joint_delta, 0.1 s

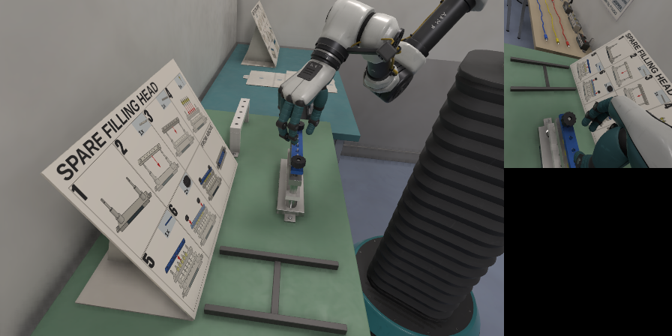R joints 22 21 104 13 -91 16, 522 -357 170, -1 1 -100, 97 -23 -1, 39, tips 14 20 124, 24 74 125, 6 73 125, -10 40 65, -22 39 59. Torso joints 436. Base. Camera 1023 -122 470, -66 -46 -59, -60 79 6

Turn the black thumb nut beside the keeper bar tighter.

R467573530625524450499t500500500i500501499m500500500r500500500l500500500
